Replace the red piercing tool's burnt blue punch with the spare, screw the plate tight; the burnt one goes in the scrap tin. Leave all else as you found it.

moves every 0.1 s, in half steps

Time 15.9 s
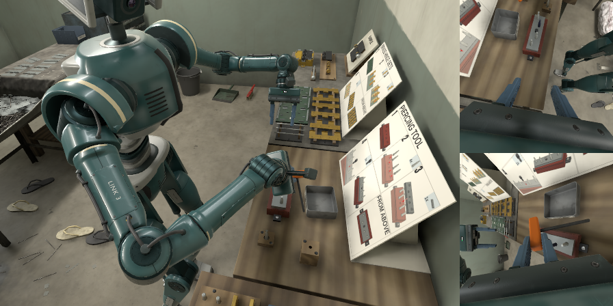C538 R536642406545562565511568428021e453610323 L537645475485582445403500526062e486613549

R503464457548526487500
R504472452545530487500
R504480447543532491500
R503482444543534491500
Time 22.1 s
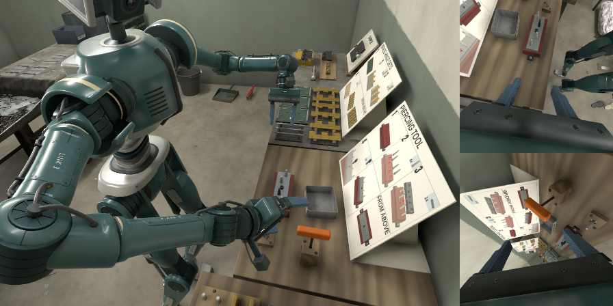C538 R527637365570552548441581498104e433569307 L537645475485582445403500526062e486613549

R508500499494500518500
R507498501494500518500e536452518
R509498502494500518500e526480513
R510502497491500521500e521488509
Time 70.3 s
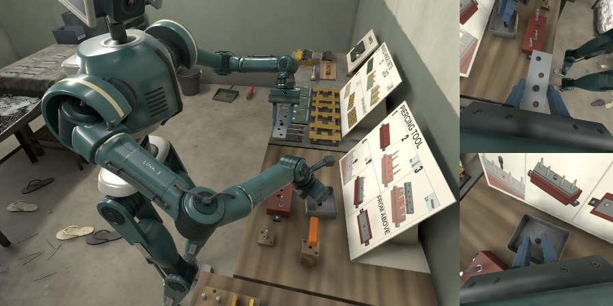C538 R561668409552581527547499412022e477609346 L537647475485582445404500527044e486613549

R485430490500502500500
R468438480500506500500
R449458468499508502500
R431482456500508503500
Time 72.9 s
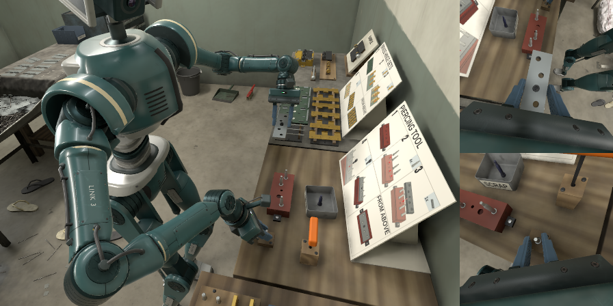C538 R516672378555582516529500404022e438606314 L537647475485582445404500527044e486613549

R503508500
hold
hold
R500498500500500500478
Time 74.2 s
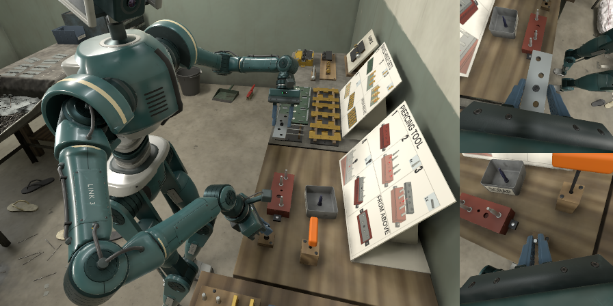C538 R516666378555582516529500404009e439604314 L537647475485582445404500527044e486613549

R503426510500502500500e509472492
R509428525e526482503
R521454554e554506522
R533480582e579526545
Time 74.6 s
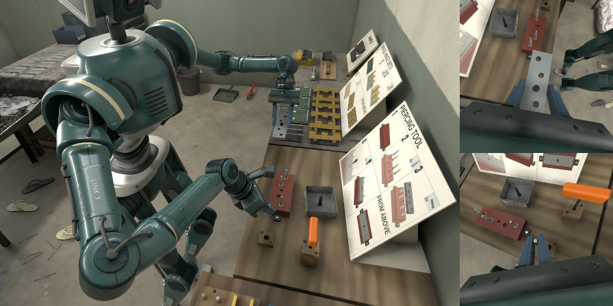C538 R519654385555582516528500404009e445601315 L537646475485582445404500527044e486613549

R537496595498502499500e590534560
R537502598e587534571
R533504594500502500500e577528573
R529510583500502500500
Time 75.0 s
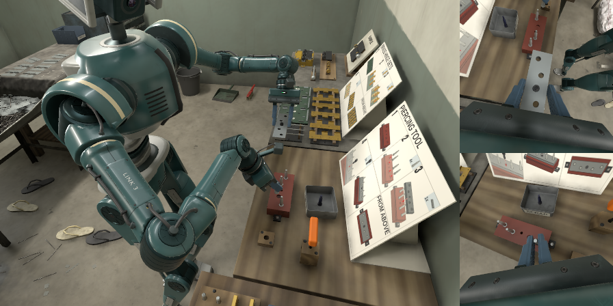C538 R527654408556582515527499404009e464608330 L537646475485582445404500527044e486613549

R521526557
R511540529
R503542510501500498500
R499534502
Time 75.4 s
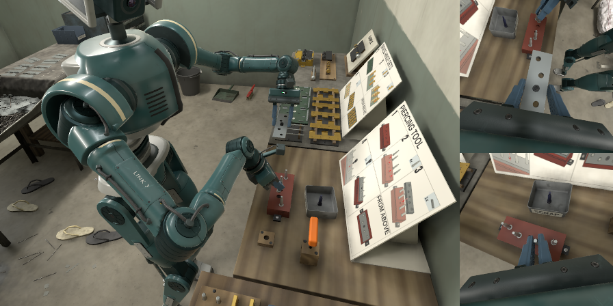C538 R530663414556582515526499403009e468613338 L537646475485582445404500527044e486613549

R498516499
hold
R500500500
R500500500
hold
R500504500
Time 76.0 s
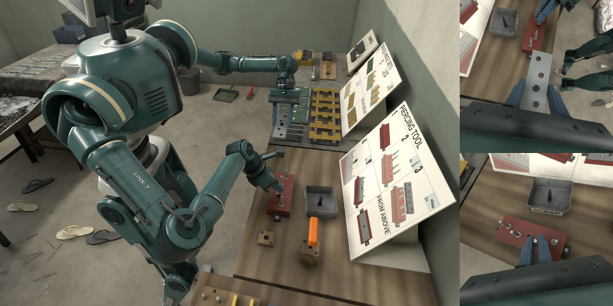C538 R530664414556581515526499404009e468614338 L537647475485582445404500527044e486613549

R501508498
R501512498
R500514500
R500514500
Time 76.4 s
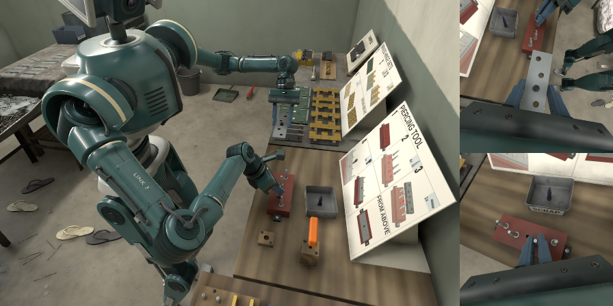C538 R530666414556581515526499404009e467615338 L537647475485582445404500527044e486613549

R498514499
R498510499
R500508500
hold
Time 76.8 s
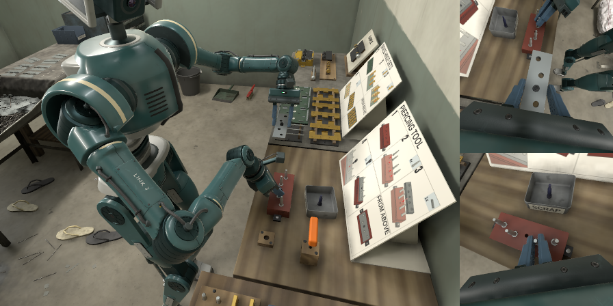C538 R530669414556581515526499404009e467616338 L537646475485582445404500527044e486613549

R500504500
hold
hold
R500504500500500500513
hold
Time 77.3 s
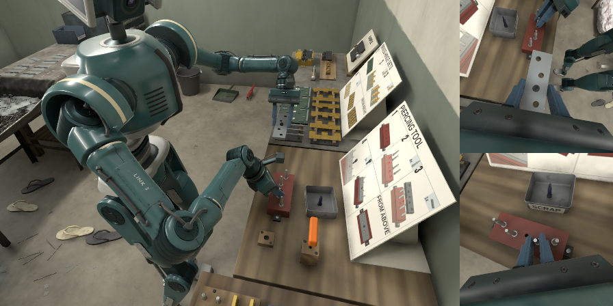C538 R530669414556581515526499404018e466617338 L537647475485582445404500527044e486613549

hold
hold
R497488500
R496472499
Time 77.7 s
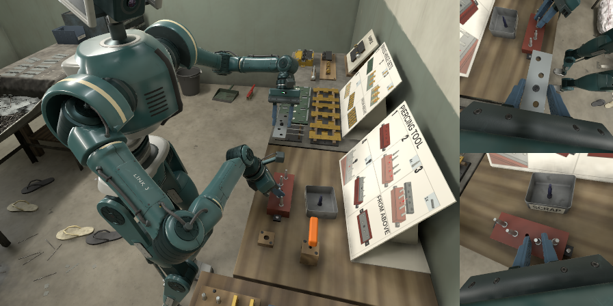C538 R530667414556581515526499404022e466616338 L537647475485582445404500527044e486613549

R494454495496494502500e511470489
R493440489489484501500e519452482
R498436480476468504540e522440479
R503440470462446506540e524424479
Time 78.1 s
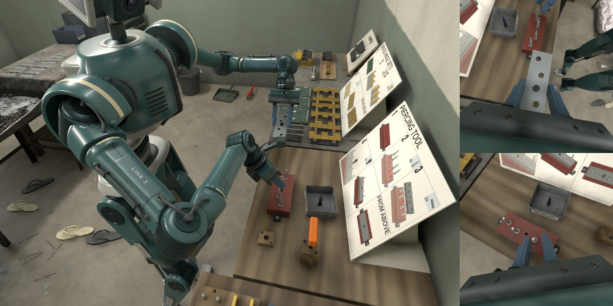C538 R529655411552584514544488411027e470607335 L537647475485582445404500527044e486613549

R508444463455432508540e523414480
R508448461454426510540e516418482
R510456455459424511540e508424483 L499498489
R514470447461422510540 L496502466
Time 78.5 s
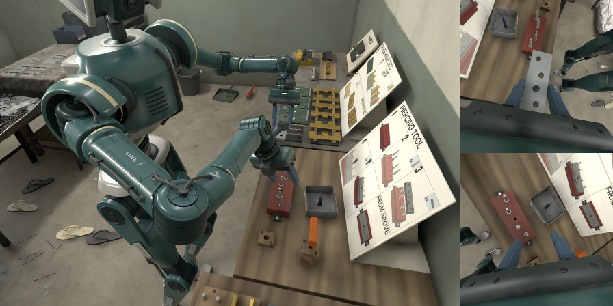C538 R531645403540591511581470449058e473589331 L537647474484582445404500527044e486613549

R517480440463420512540 L491504440
R518488435467418512537 L490506416
R518490435470418512500 L490506403
R519490434472418513500 L488506399
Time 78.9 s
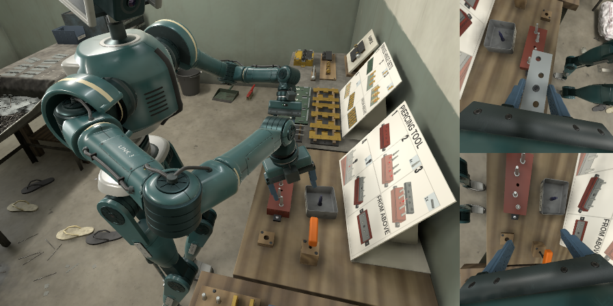C538 R535641388524597507594475521099e472580328 L535649454484582446404500527044e492620539

R519490434476416514500 L487506400
R518490435479414514500 L487506400
R516490434480416515500 L489506400
R516490434484414518500 L488506399
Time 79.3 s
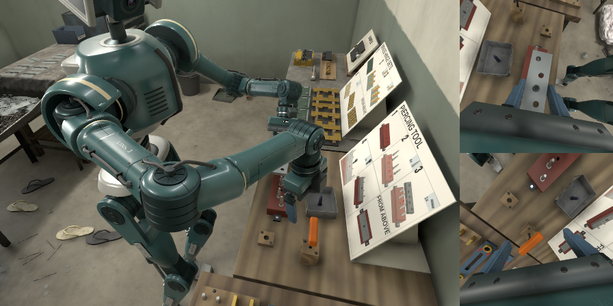C538 R539640375511599503569490571104e472577328 L532651435485582445404500527044e498626523

R517498440488420516500 L488512412
R514510450493436512500 L490522431
R508522468495456509500 L495526458
R504528485496478505500 L498526483
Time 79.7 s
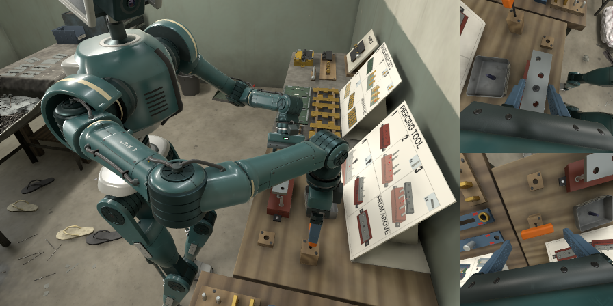C538 R542642364500600500526500596104e474577330 L530656419485582445404500527044e501629511

R501524496 L500520500
R499512502
hold
hold
hold
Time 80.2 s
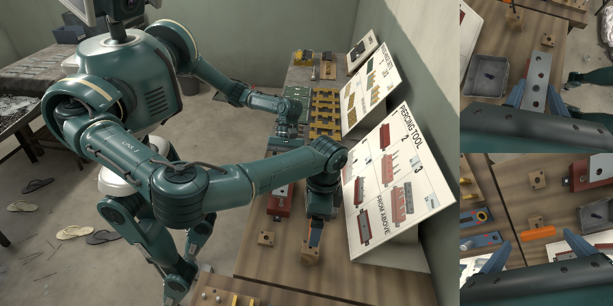C538 R542645364500600500526501597104e475579330 L530659419485582445404500527044e500630511

R502512501499500502500 L499504502
R503528502496500502490 L499514502
R502544504495500503500 L500524500
R502550501496502502500 L500528500
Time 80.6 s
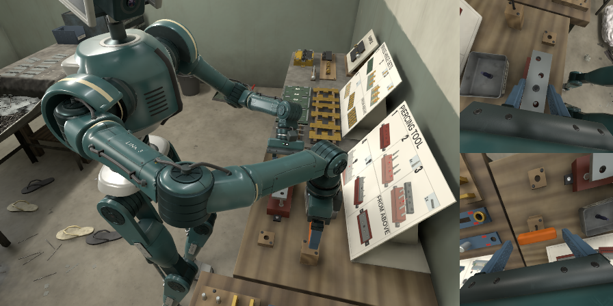C538 R542650364498600497526503597096e477581333 L530662419485582445404500527044e499631511

R500538500 L500528500
R498522499 L499526502
R500510500 L499522502
L500520500
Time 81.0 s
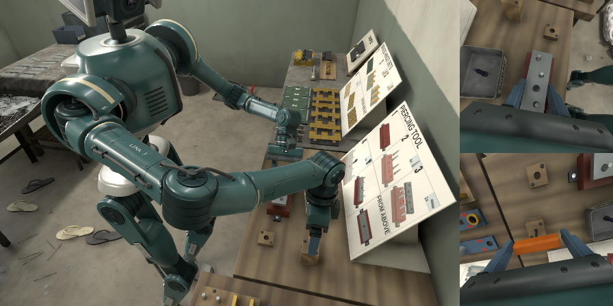C538 R542656364498600496526504596094e477584334 L530668419485582445404500527044e497633511

L500516500
L500510500
hold
hold
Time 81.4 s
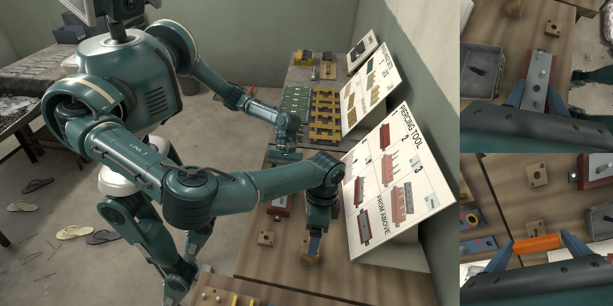C538 R542657364498600496526504596094e477584334 L530671419485582445404500527044e496633510

R500500500500500500471 L500500500500500500514
hold
hold
hold
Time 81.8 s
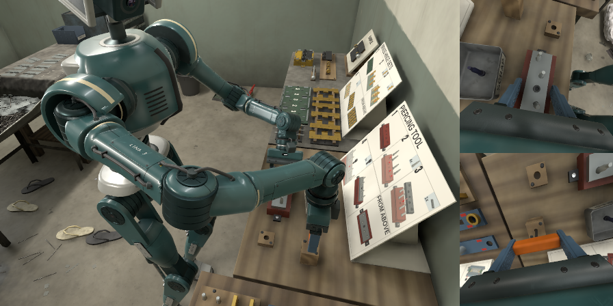C538 R542656364498600496526504596080e477584334 L530671419485582445404501527058e496633510

R499500502
hold
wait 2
R500480500 L503484510
R500456500500498500500 L505466519
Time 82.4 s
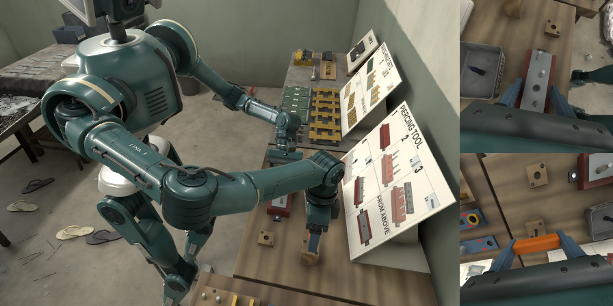C538 R542655364498600496526504596079e477583334 L530670420485582445404500527058e496633511

R500430500500492500500 L507450533
R498420506502484501500 L509446550
R494432541502472501500 L510452571
R485456577502460501500 L511466587
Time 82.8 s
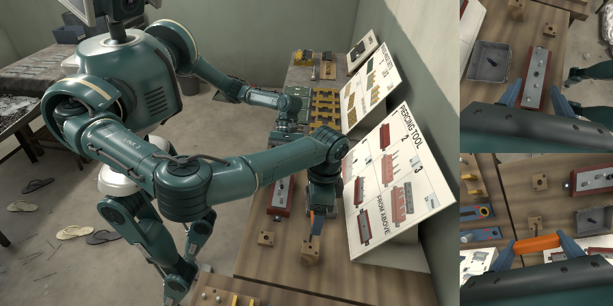C538 R541640367498600497514503599079e477576333 L532659431485582445404501527058e497629520

R481476602502454501500 L509472596
R479488608502452501500e529488538 L510472597e482466575
R479492611502452501500 L510474597
R481492612503454500500 L510474597
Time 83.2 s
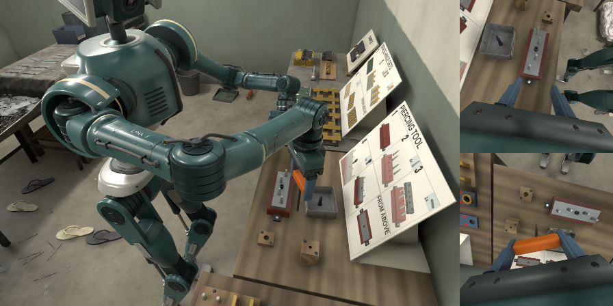C538 R537636391499600497478502597079e483574341 L535653452485582445404501527058e493622536

R481490612503454500500 L510474597
R480492609503454500500 L510474594
R482500598502460501500 L506480576
R484508582502466501500 L505486552
